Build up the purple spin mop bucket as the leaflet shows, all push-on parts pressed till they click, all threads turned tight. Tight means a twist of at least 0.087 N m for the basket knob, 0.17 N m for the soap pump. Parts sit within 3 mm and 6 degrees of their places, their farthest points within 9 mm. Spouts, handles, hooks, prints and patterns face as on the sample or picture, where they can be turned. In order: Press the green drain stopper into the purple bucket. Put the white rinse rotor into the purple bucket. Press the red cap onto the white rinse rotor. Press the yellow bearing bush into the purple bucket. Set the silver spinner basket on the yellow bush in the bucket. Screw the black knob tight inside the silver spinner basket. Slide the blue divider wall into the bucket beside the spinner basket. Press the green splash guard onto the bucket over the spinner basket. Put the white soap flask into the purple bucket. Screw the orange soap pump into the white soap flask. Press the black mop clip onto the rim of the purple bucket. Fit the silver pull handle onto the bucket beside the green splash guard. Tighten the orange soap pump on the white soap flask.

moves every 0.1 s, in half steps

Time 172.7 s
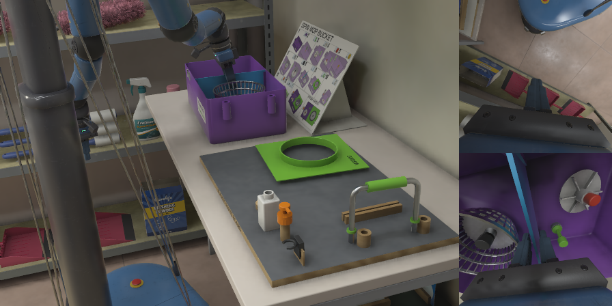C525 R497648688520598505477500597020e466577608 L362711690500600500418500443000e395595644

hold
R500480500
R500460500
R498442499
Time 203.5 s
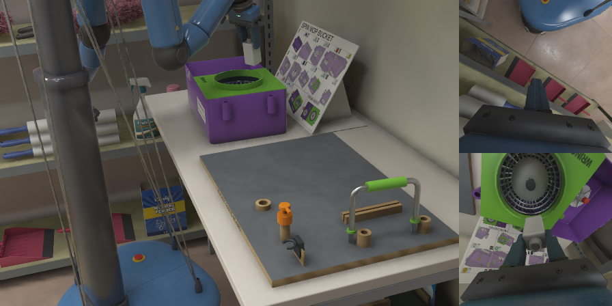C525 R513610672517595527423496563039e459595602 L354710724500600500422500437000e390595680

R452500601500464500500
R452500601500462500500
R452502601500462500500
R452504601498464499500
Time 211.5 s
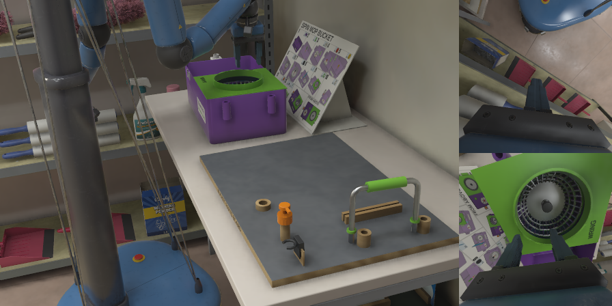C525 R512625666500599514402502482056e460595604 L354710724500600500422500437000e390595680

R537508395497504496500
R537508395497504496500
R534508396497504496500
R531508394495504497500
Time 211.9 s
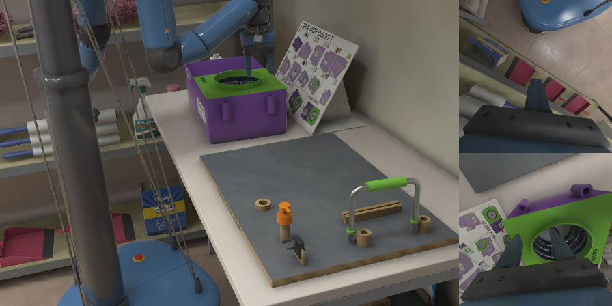C525 R520627643502599513401504485056e454595597 L354710724500600500422500437000e390595680

R529510393495504497500
R528510394495502497500
R524510393495502497500
R523510392493504496500
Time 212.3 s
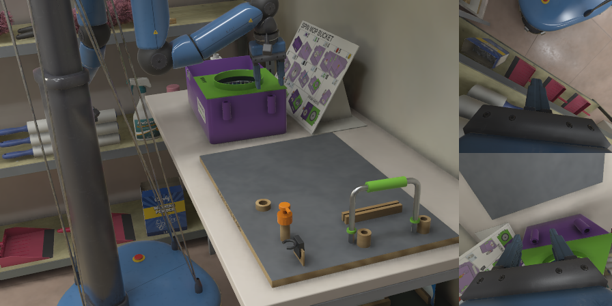C525 R526629619504599510401505487056e449595595 L354710724500600500422500437000e390595680

R521512391493504496500
R516512390494504499500
R515512390494504499500
R513512389494504499500
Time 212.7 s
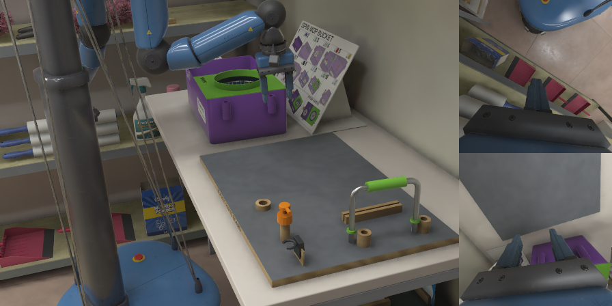C525 R529631595506600507401507489056e449595597 L354710724500600500422500437000e390595680

R510512389493504501500
R508512388493502501500
R504514388493502501500
R502514387495504502500
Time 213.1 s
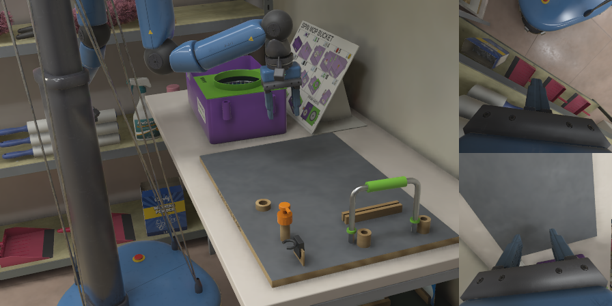C525 R531633571506600503401506491056e455595596 L354710724500600500422500437000e390595680

R501512389495504502500
R498512390495504502500
R497514389
R495514388496502503500
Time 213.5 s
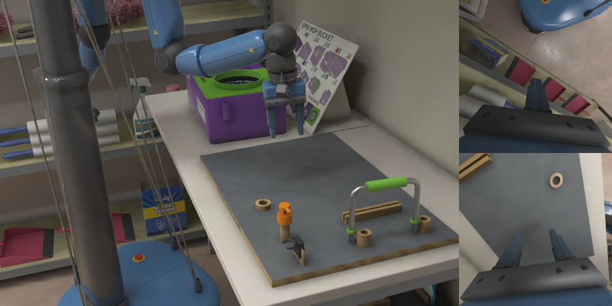C525 R530636547504600501400504494056e463595590 L354710724500600500422500437000e390595680

R492512389498504504500
R491512391498504504500
R491512391498502504500
R489512391498502504500
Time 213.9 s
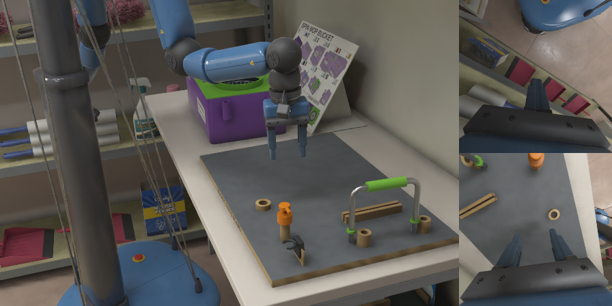C525 R528639523502600500400502496056e471592579 L354710724500600500422500437000e390595680

R487512390499504502500
R486514392
R485518398499502502500
R483524409499500502500
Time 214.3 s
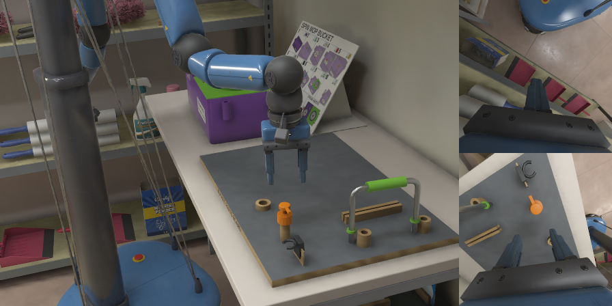C525 R525643500500600500400500498056e477586564 L354710724500600500422500437000e390595680

R488522434
R493518462
R498510483
hold
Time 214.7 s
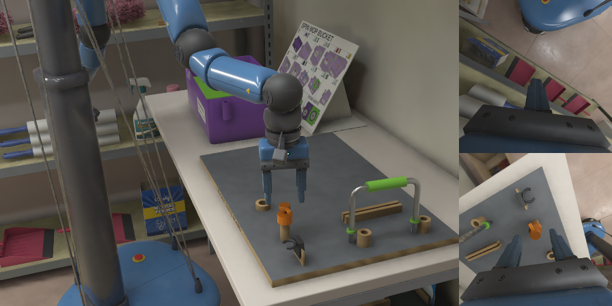C525 R523647490500600500400500498056e479582557 L354710724500600500422500437000e390595680

hold
hold
R500500500
hold
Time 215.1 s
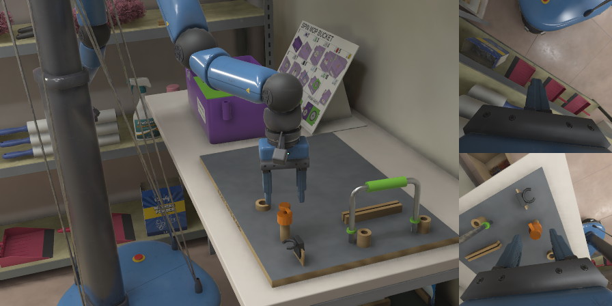C525 R523646490500600500400500498056e479582557 L354710724500600500422500437000e390595680

hold
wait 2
R502500501
hold
hold
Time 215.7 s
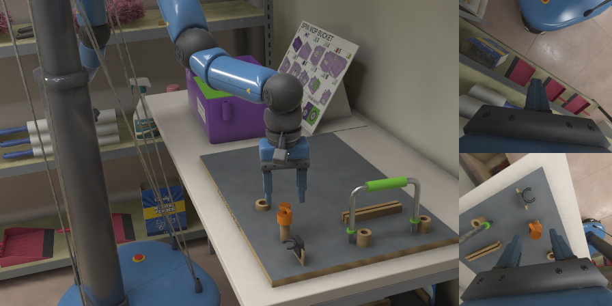C525 R523647490500600500400500498056e479582557 L354710724500600500422500437000e390595680

hold
R500504500
R500512500
R500524500
R499532502
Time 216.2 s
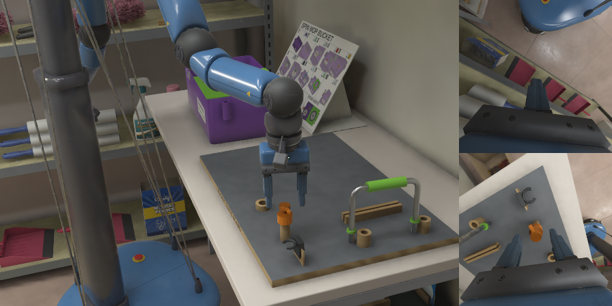C525 R523650490500600500400500498056e480582556 L354710724500600500422500437000e390595680

R500536500500502500500
R500534500500502500484
R500526500
R499516502
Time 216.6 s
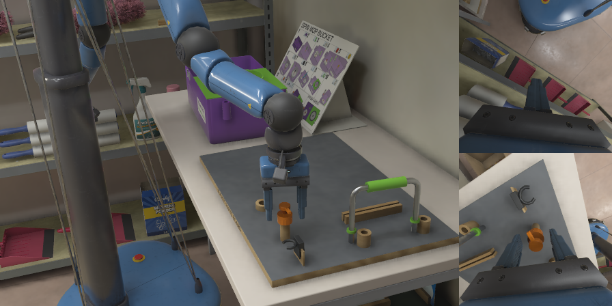C525 R523657490500600500400500499056e480581555 L354710724500600500422500437000e390595680

R500508500
hold
hold
R500498500500500500460
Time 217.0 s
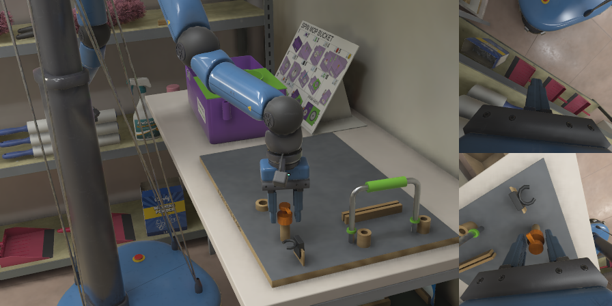C525 R523658490500600500400500499040e481581555 L354710724500600500422500437000e390595680

hold
hold
hold
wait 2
R500476500
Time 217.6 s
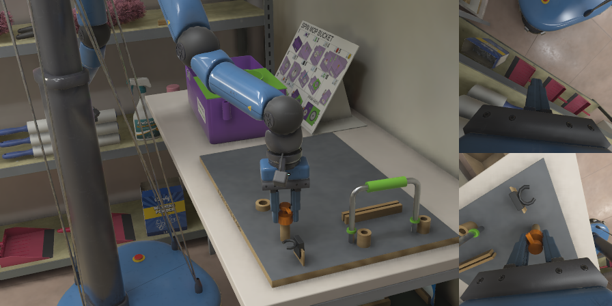C525 R523658490500600500400500499030e481581555 L354710724500600500422500437000e390595680

R500452500
R499430502
R499418506
R503436529
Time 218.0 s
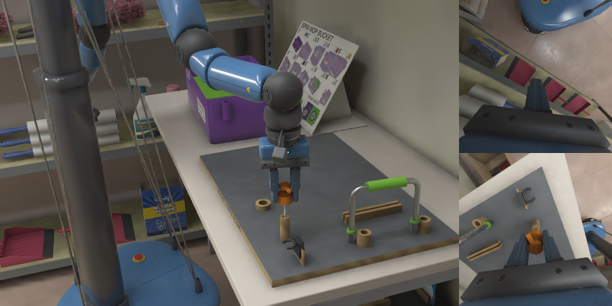C525 R523644491500600500400500499030e479583557 L354710724500600500422500437000e390595680

R504464559
R508480586
R511484602
R510486608500500500500
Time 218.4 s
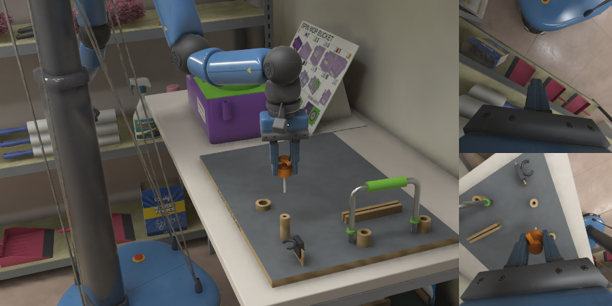C525 R525637508500600499400500499030e475589570 L354710724500600500422500437000e390595680

R508488607
R508488607501500498500
R508488607499500497500
R508488607499498497500
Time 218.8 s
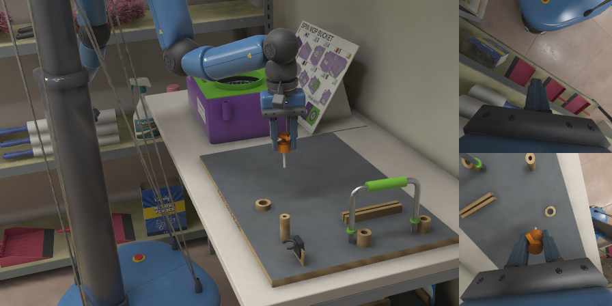C525 R527634531501600498400501499030e467593584 L354710724500600500422500437000e390595680

R510486608500498496500
R510484608500500496500
R508484607500500496500
R508482607501500494500
